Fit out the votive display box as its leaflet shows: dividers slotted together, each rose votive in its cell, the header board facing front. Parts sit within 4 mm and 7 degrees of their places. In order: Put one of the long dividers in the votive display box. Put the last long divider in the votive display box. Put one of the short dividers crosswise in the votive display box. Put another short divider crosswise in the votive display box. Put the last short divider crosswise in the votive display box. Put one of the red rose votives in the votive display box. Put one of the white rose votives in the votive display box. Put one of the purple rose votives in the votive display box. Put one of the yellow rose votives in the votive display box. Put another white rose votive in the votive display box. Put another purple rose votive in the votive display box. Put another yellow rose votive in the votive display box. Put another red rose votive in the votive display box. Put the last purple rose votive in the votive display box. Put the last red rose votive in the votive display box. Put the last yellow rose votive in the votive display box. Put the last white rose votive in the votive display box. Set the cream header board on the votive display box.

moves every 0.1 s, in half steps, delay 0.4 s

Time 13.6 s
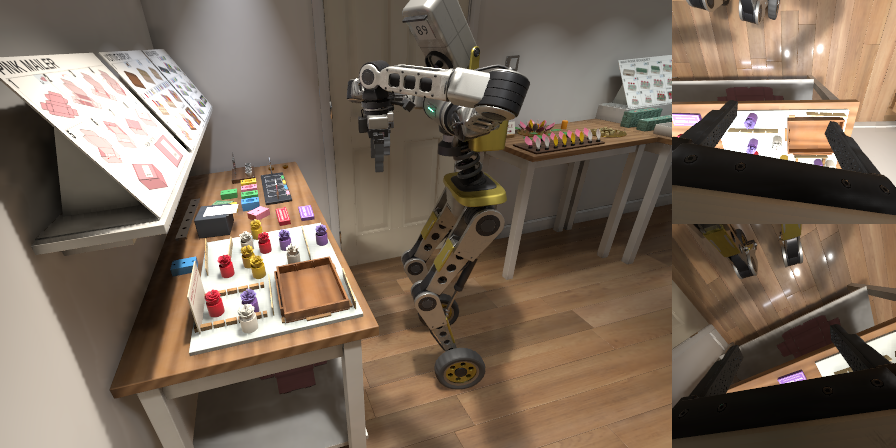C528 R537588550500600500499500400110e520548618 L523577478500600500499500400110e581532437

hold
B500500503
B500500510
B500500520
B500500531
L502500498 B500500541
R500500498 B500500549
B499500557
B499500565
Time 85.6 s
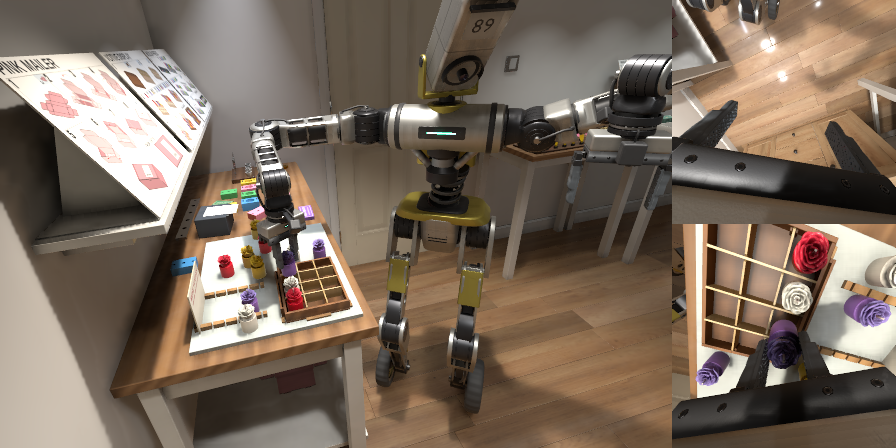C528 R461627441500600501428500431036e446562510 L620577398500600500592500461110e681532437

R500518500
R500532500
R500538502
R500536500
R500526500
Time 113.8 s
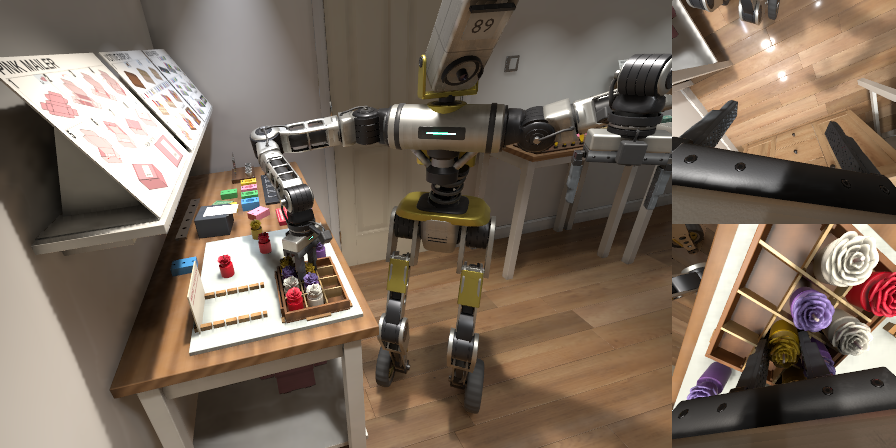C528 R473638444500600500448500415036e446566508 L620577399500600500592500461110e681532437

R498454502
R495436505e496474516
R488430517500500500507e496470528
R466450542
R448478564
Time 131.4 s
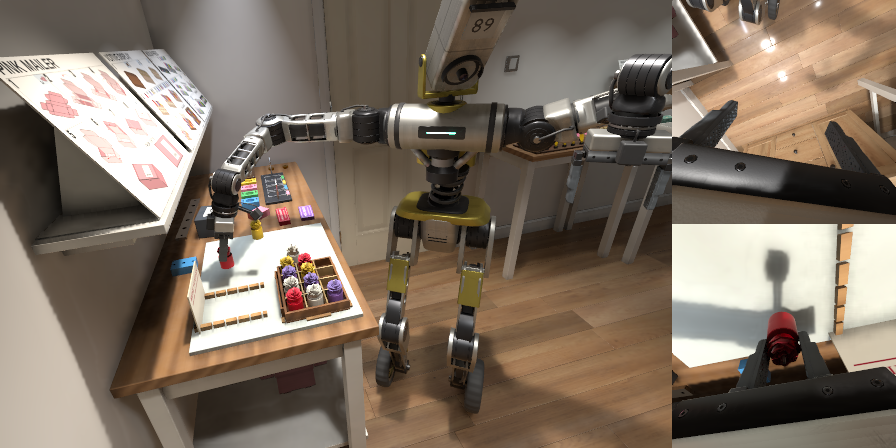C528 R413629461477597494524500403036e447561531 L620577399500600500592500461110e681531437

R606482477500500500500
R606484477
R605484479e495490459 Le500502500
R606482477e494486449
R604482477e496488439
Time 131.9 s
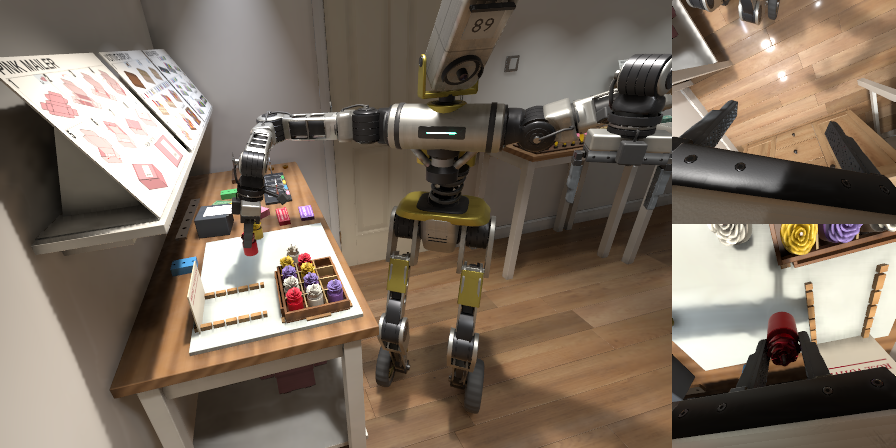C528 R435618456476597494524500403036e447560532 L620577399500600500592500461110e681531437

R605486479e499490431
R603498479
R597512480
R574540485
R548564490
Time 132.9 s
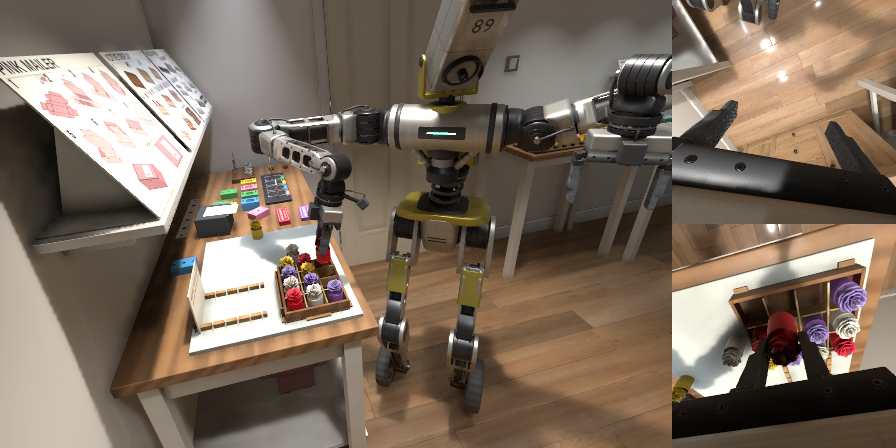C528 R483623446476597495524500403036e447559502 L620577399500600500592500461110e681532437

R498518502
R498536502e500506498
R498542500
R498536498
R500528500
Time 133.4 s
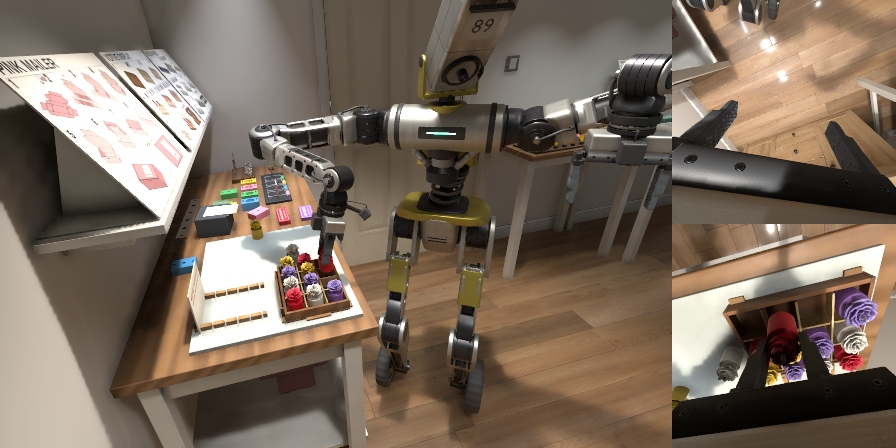C528 R484628446476597494524500403036e447562500 L620577399500600500592500461110e681532437

R500516500
R500508500
hold
hold
R500504500500500498511
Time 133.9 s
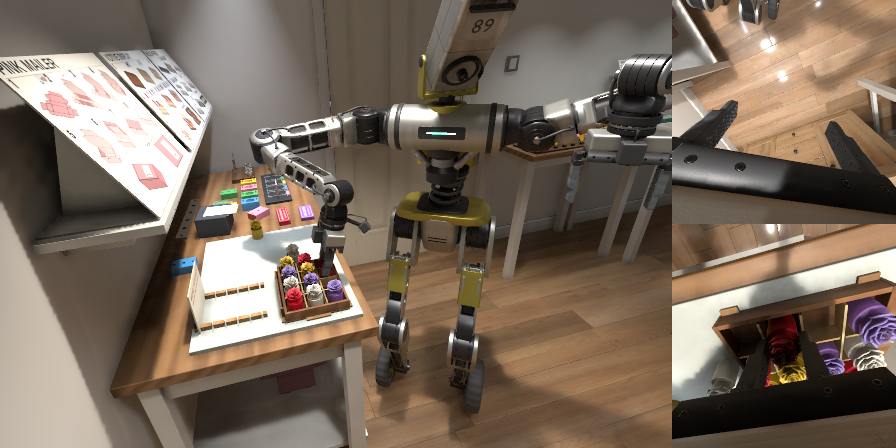C528 R483637446476597494524500403036e448565499 L620577399500600500592500461110e681532437

hold
hold
hold
R500496500
R500476500
R498450502
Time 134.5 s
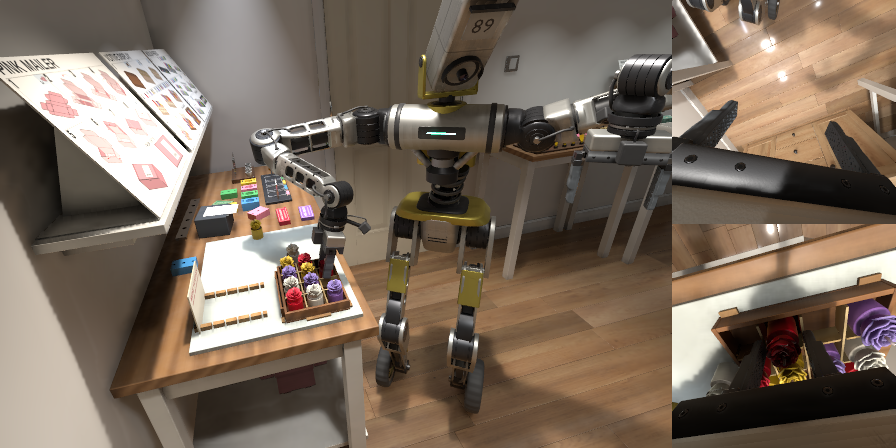C528 R483638446477597494524500403047e448566499 L620577399500600500592500461110e681532437

R493432509500498500500
R481428522502494498507
R460452547504484497500
R439482571507476495500
R429500584509474493500
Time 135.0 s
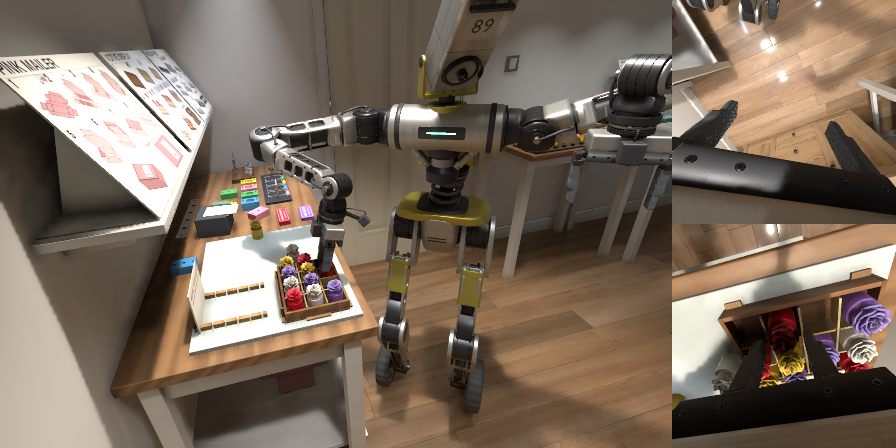C528 R483631446477597494524500403047e447564500 L620577399500600500592500461110e681532437

R427504583507474493500
R427506583507472493500
R427508585507472495500
R427508585507472495500
R429506584507472493500e549504593
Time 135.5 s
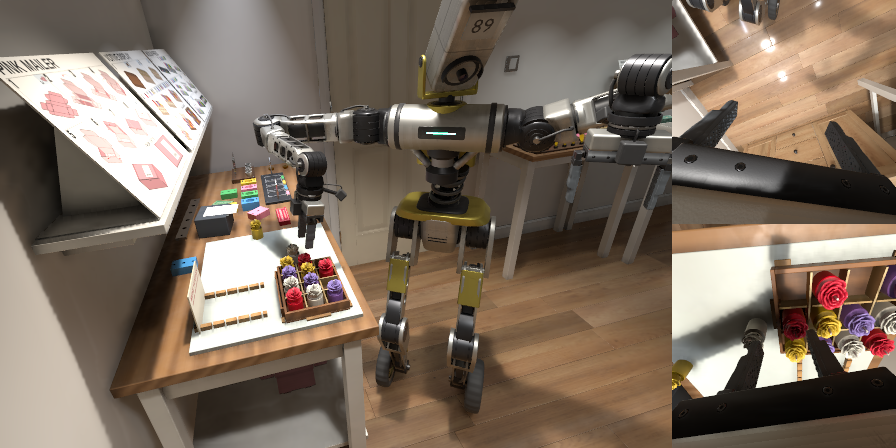C528 R469623462482598495540503408054e446560525 L620577399500600500592500461110e681532437

R427506583507472493500e550506579
R427506583505472493500e546504564
R427506583505470493500e542500554
R429506584505470493500e535500541
R429506582505472495500e527502528
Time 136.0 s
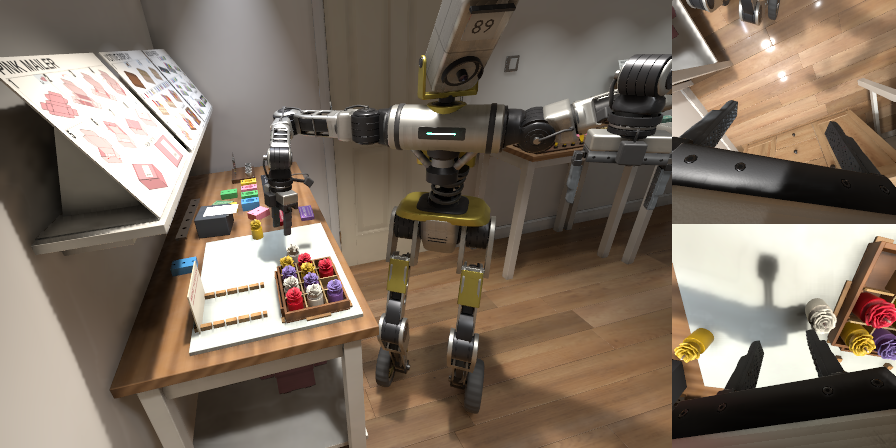C528 R450625485490599497562504422054e456561556 L620577399500600500592501461110e681532437

R432506576503474494500e520500521
R446504562503478494500e513504512
R462502544502484496500e505498507
R481502522e504500502
Re502502502
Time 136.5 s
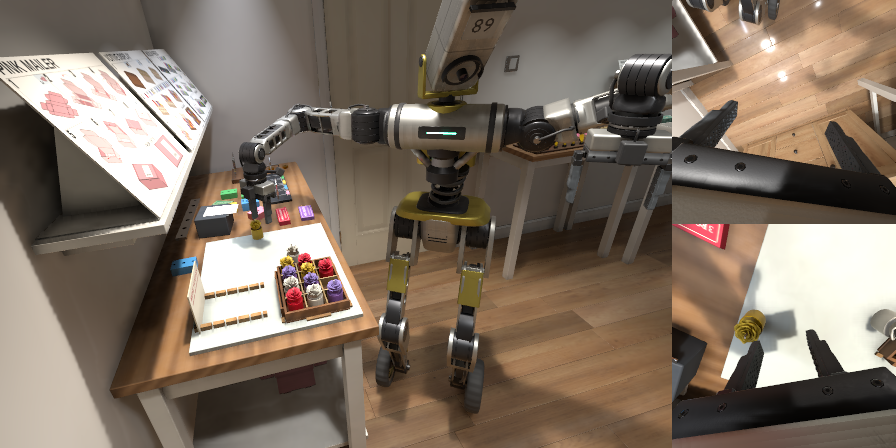C528 R431626507497600499580502440054e467561569 L620577399500600500592500461110e681532437

R498498500
R500500500
R500502500
R500516500
R500532500
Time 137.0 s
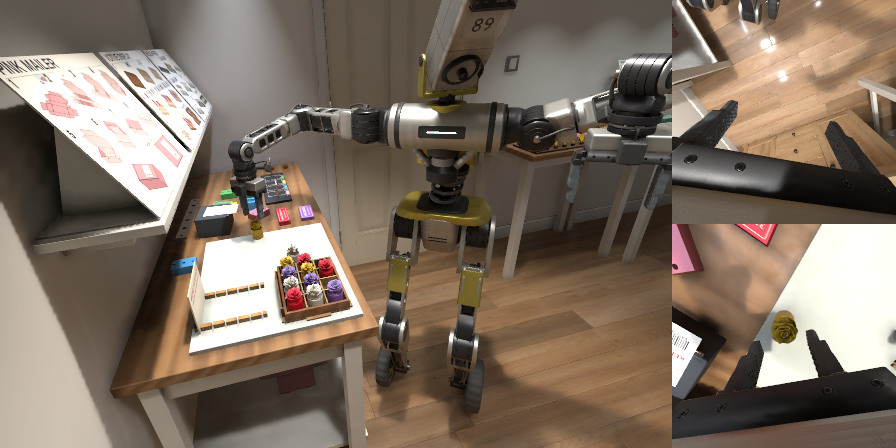C528 R424627515500600500585500448054e469562571 L620577399500600500592500461110e681531437

R498542500
R498544498
R500540498
R500532500
R500518502
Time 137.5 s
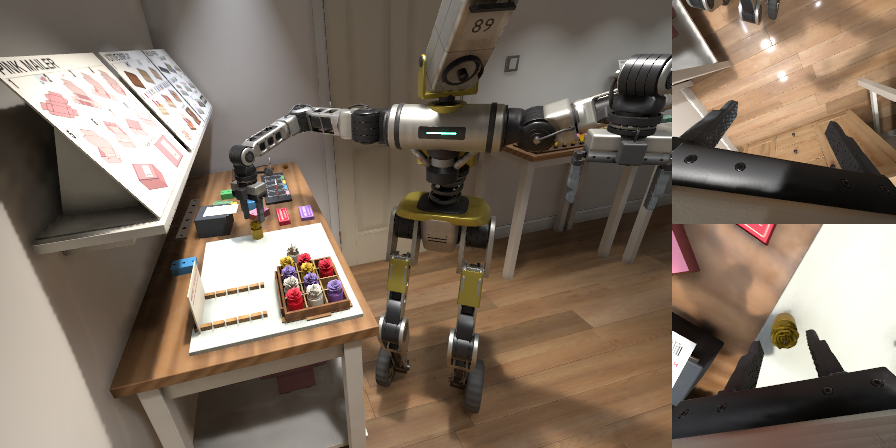C528 R424631515500600500585500448054e468562570 L620577399500600500592500461110e681532437

R500506500
hold
R500500500500498500480
R500500500
R500500500500500500500
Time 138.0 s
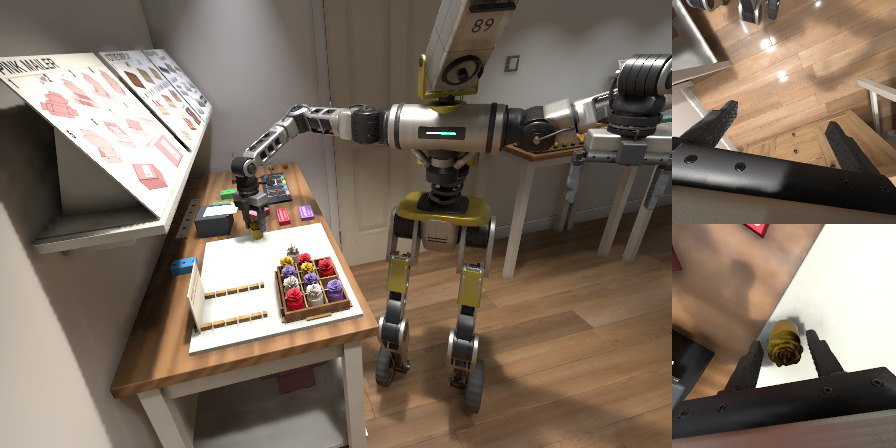C528 R424639515500600500585500448054e466561569 L620577399500600500592500461110e681532437

hold
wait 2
R502476498
R505452493
R517440480e507504507
R529442465
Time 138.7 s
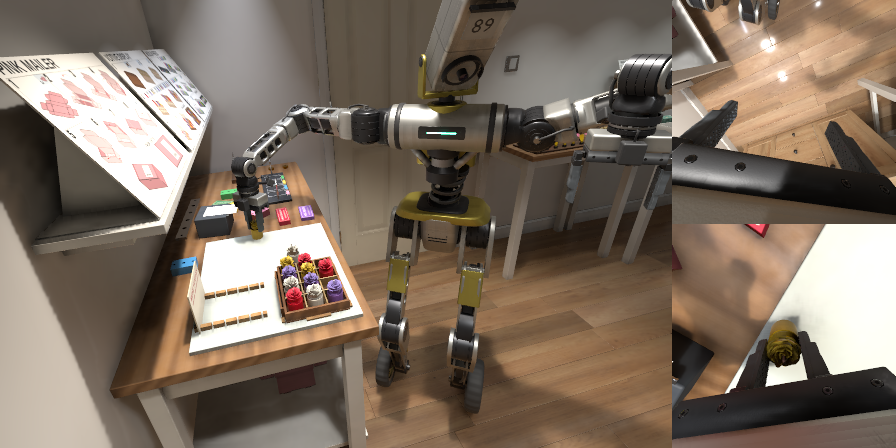C528 R424639515500600500585500448036e466561569 L620577399500600500592500461110e681532437

R546454443
R560468425
R567478416
R567482414
R567484416
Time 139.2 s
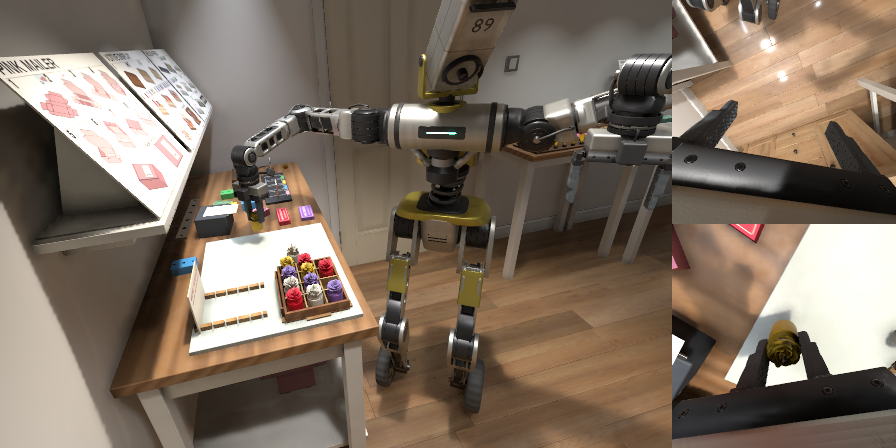C528 R427628511500600500585500448036e468562570 L620577399500600500592500461110e681531437

R567484416
R569484414
R569484414
R567484416
R567484416
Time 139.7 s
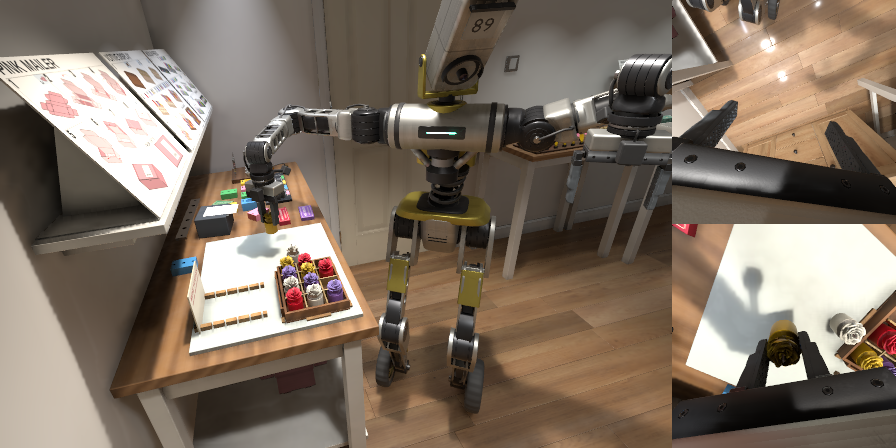C528 R444622489499600500585501448036e459560560 L620577399500600500592500461110e681532437

R567482416
R567482414e481488393 Le500500500
R567482414e490480388
R567484416e498484389
R567496418e508496388
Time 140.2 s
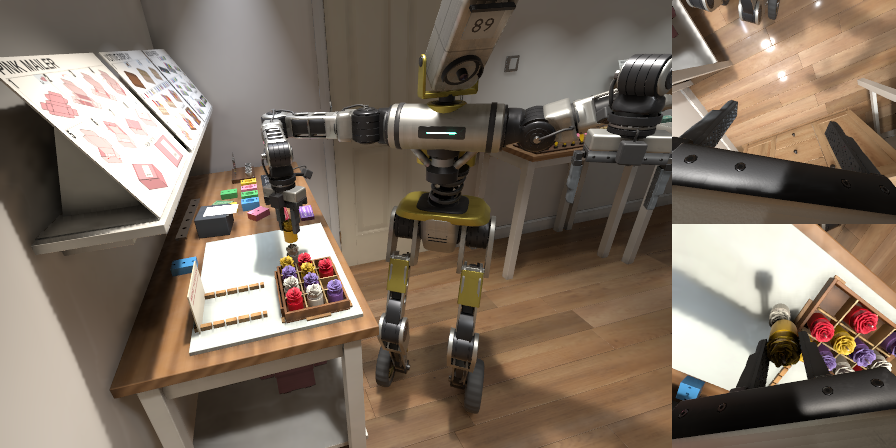C528 R462617467500600500585501448036e448560537 L620577399500600500592500461110e681532437

R562512421e515498397
R548540440
R531562460
R514566482
R503554494
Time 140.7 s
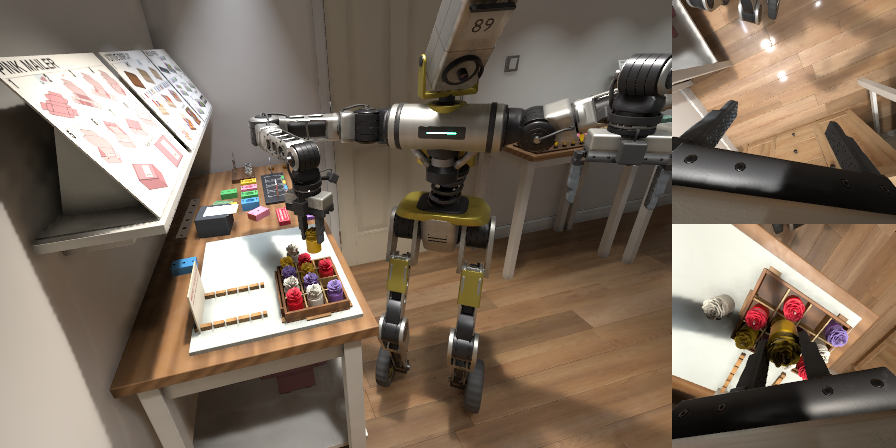C528 R480614444500600501585501448036e446557507 L620577399500600500592500461110e681531437

R500530500
hold
hold
hold
R498516500
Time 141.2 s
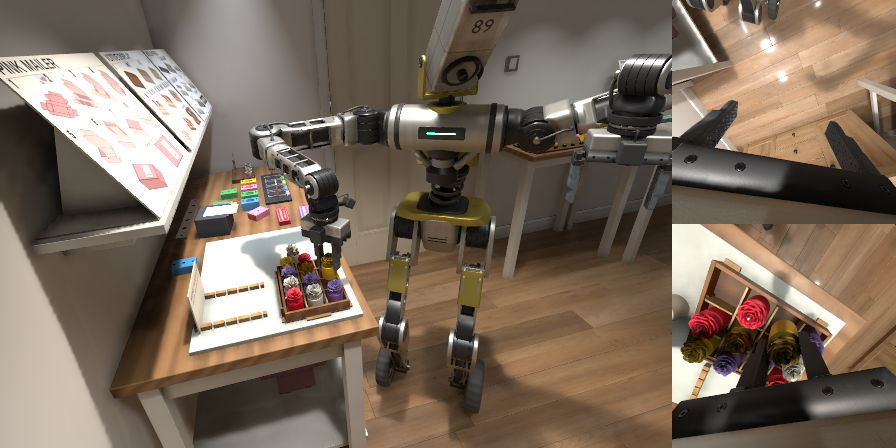C528 R488627434500600500585500448036e449561494 L620577399500600500592500461110e681532437

R498532500
R500540500
R500536500
R500526500
R500514500
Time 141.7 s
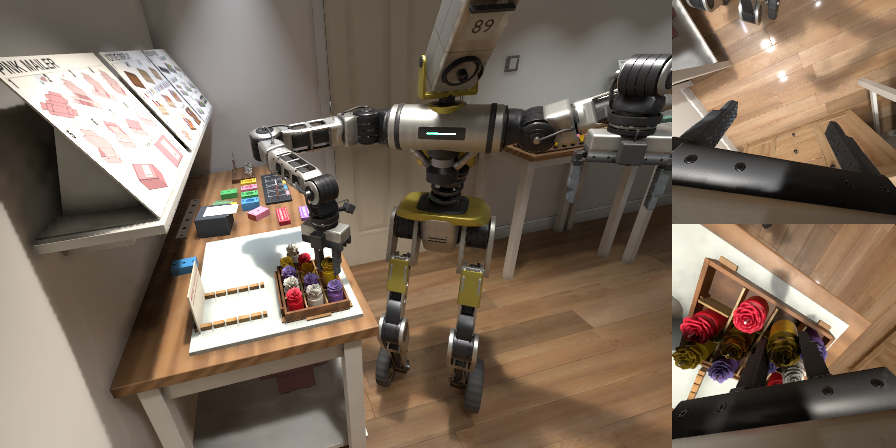C528 R488631434500600500585500448036e449563494 L620577399500600500592500461110e681532437

R500506500
hold
hold
hold
R500500500500500500511
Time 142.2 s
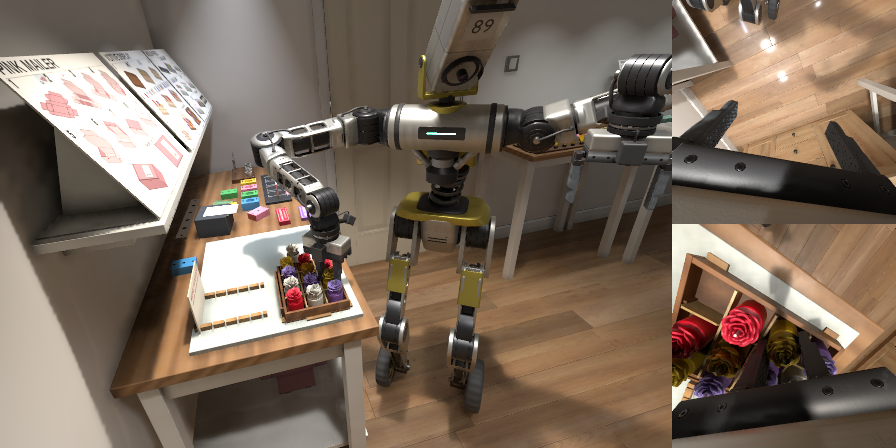C528 R487638434500600500585500448036e449566493 L620577399500600500592500461110e681532437

hold
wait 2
R500488500
R500468500
R500446502
R495432507e494468513
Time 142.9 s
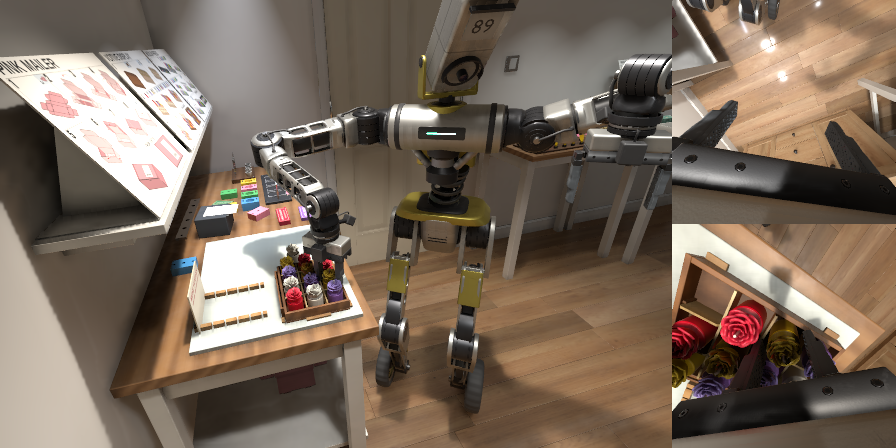C528 R487638434500600500585500448047e449566493 L620577399500600500592500461110e681532437

R483438524500500500507
R464464548
R447490568
R442504577
R442510579
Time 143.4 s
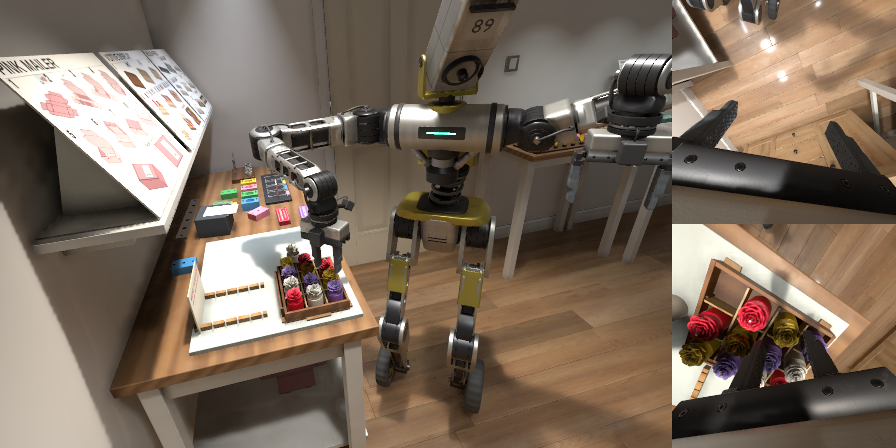C528 R487626435500600500585500448049e449562495 L620577399500600500592500461110e681532437

R440512579
R440510575
R444510574
R454510563
R464508548
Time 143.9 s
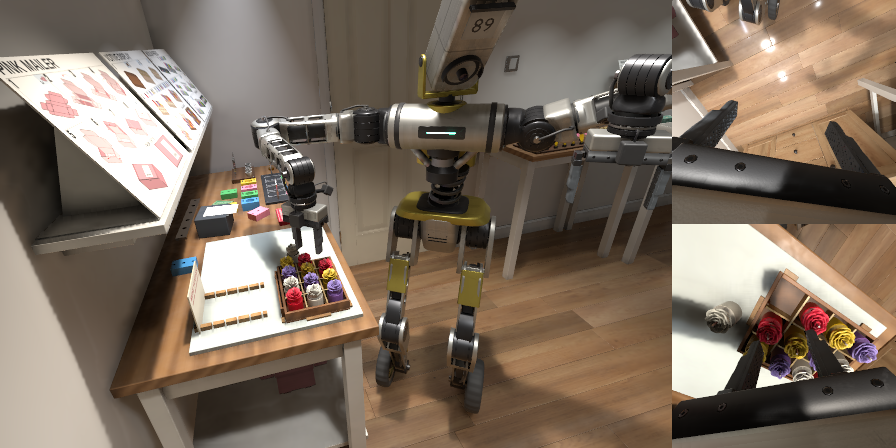C528 R473624454500600500585500448054e445560518 L620577399500600500592500461110e681532437

R476504527
R491502511
hold
R500500500
hold
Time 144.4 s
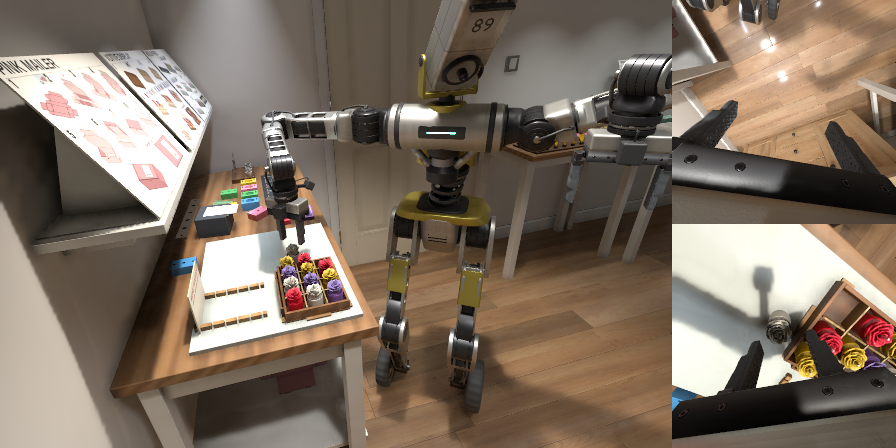C528 R460627470500600500586500448054e449561540 L620577399500600500592500461110e681532437

R500508500
R500524500
R500536500
R500542500
R500542500
R500538500
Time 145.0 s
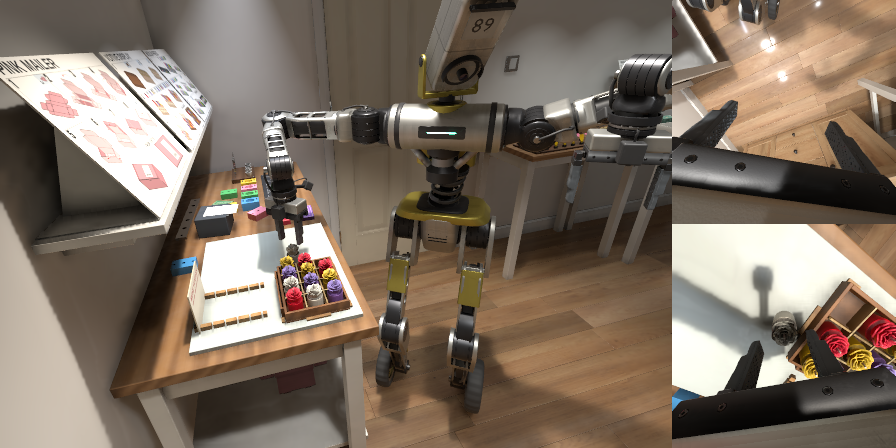C528 R460628471500600500585500448054e450560541 L620577399500600500592500461110e681532437

R500526500
hold
hold
hold
R500500498500500500480
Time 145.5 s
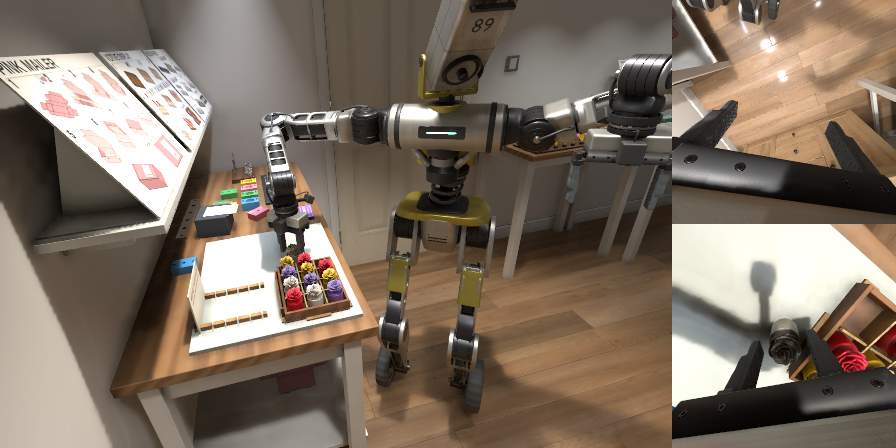C528 R460638471500600500585500448054e449562539 L620577399500600500592500461110e681532437

hold
hold
hold
hold
hold
R500476502
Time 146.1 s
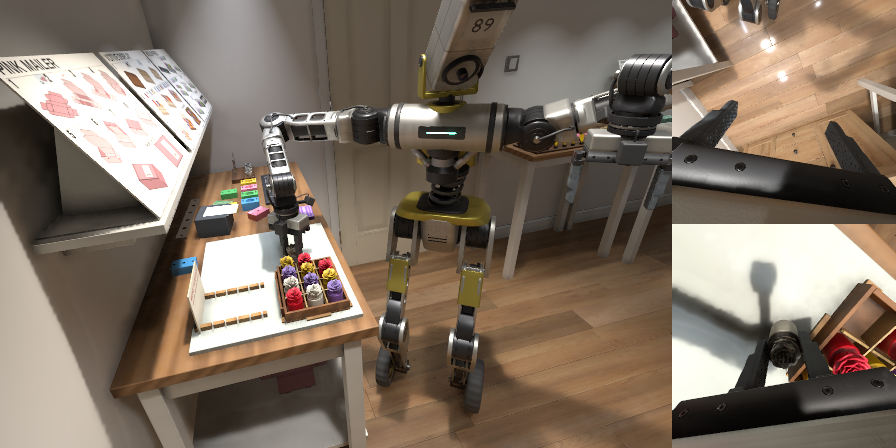C528 R460639471500600500585500448036e449562538 L620577399500600500592500461110e681532437

R500452500
R504434497
R513430494
R535436480
R559446465
R578456454e483492429 Le500500500
R583470452e487488416
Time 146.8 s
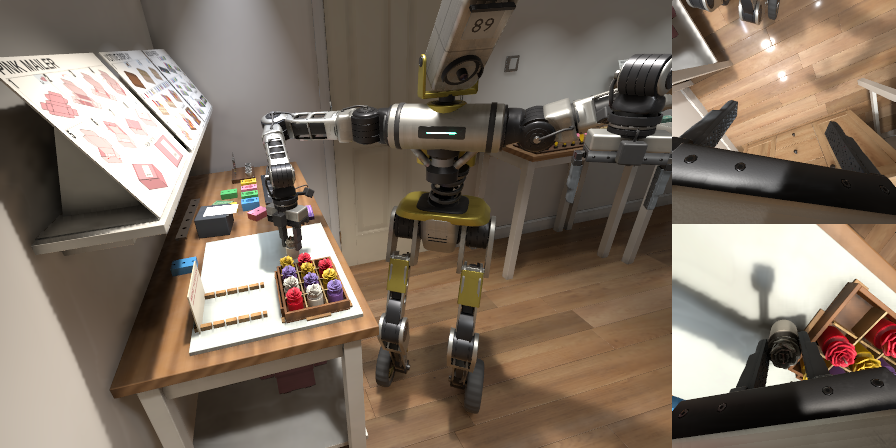C528 R460631471500600500585500448036e449561540 L620577399500600500592500461110e681532437

R567508462
R545544476
R522558489
R506550497
R500530500
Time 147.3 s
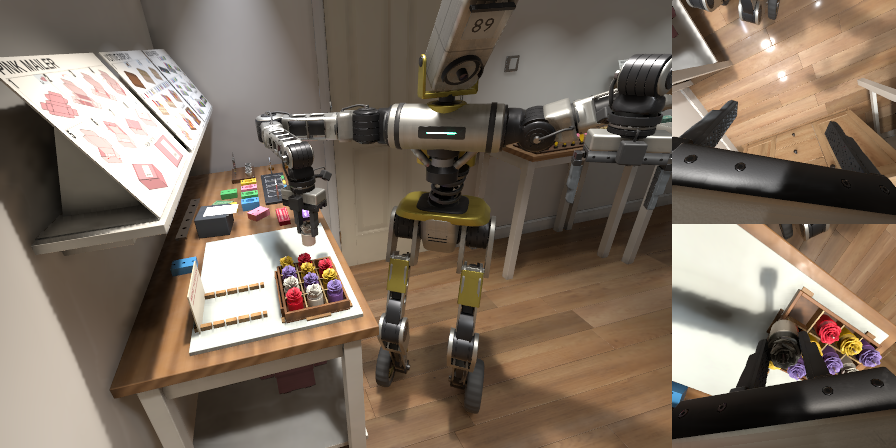C528 R476617462499600500585500448036e446559527 L620577399500600500592500461110e681532437

hold
hold
hold
R500516498
R500534498498500500500
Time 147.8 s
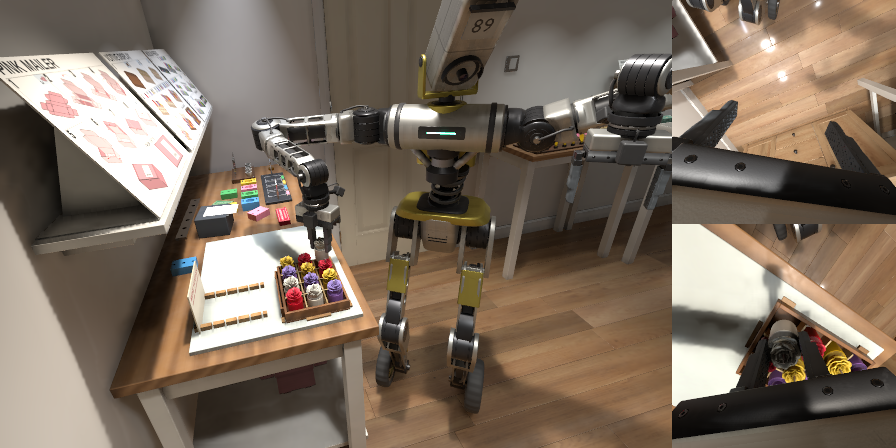C528 R482628458500600500585500448036e445562519 L620577399500600500592500461110e681532437

R500540500
R500536500
R500526500
R500516500
hold
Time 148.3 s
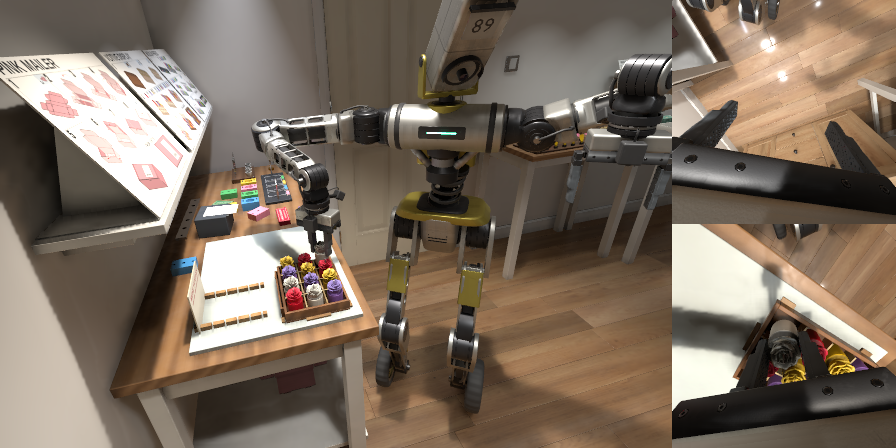C528 R482632458500600500585500448036e445563519 L620577399500600500592500461110e681532437

hold
hold
R500500500500500500511
hold
hold
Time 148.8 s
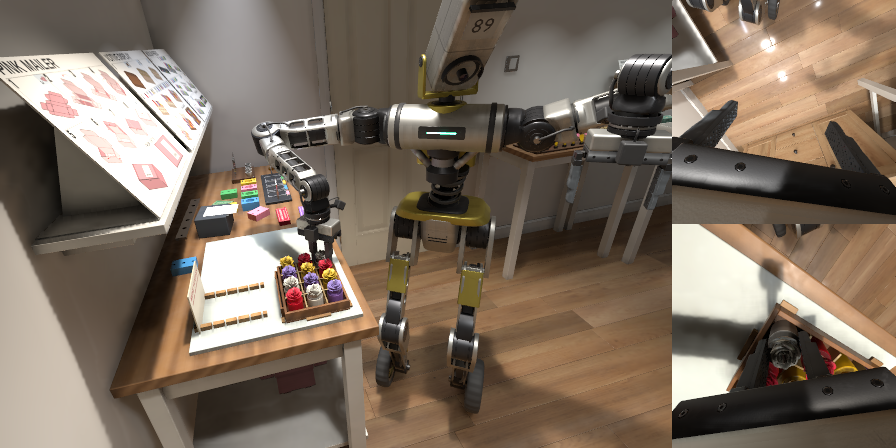C528 R482638458500600499585500448036e446565518 L620577399500600500592500461110e681532437

hold
R500488500
R500464500
R496438498498498500500
R488422497496496499500
R486434498494496499500
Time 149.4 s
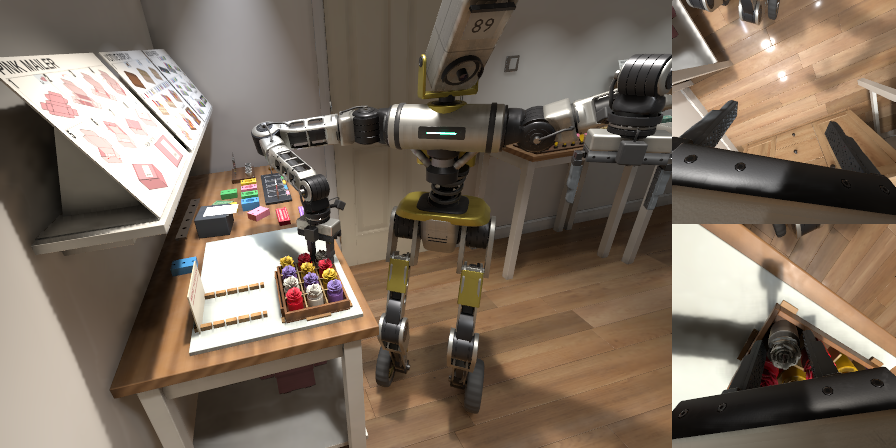C528 R482638458500600499585500448047e446565518 L620577399500600500592500461110e681532437

R492468499
Re501516504 Le500500500
Re502528500
Re502524500
R500500500e502522502
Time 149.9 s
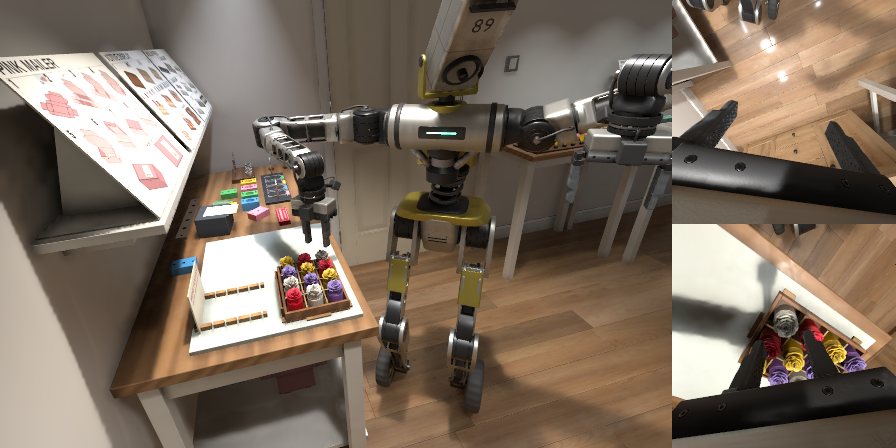C528 R480622458500600496587498450047e446561523 L620577399500600500592500461110e681532437

Re502522502
Re504526499
Re504528499
Re504528502
Re506532499
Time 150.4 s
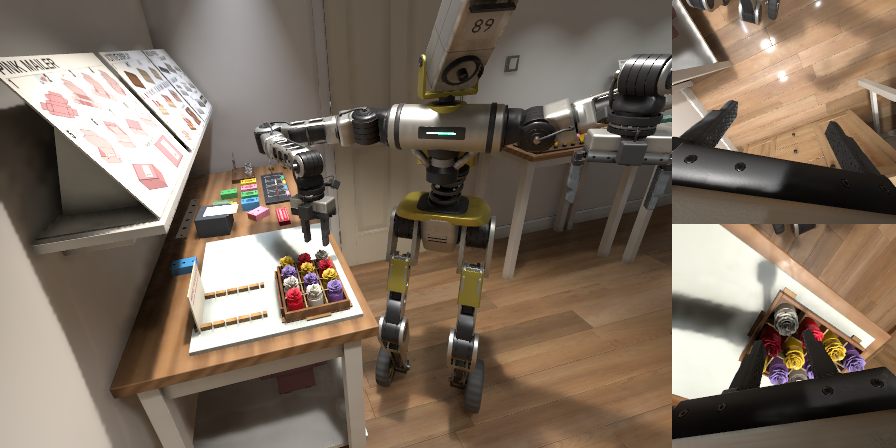C528 R480622457500600496587498450047e446566524 L620577399500600500592500461110e681532437

Re506530499
R500500500e506530499
Re508534499
Re513544496
Re515548496
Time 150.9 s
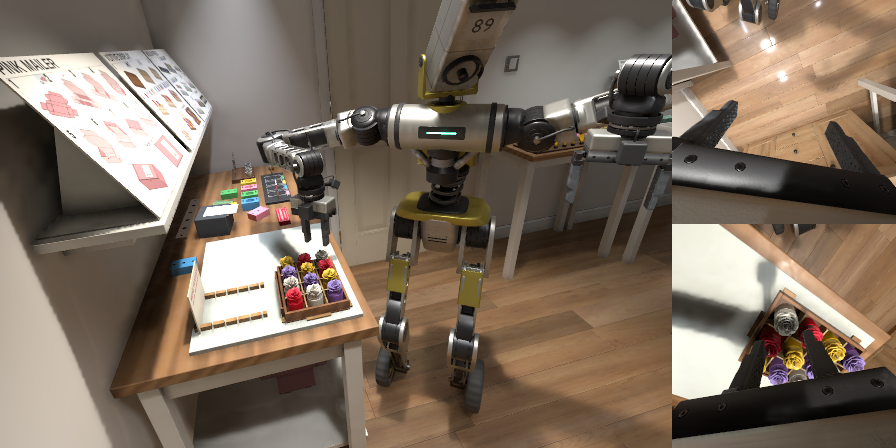C528 R480622458500600496587498450047e447573524 L620577399500600500592500461110e681532437

Re517550494
Re519550492
Re524554489
R492500499498496502479e518540498
R467496494486486500500e502494533
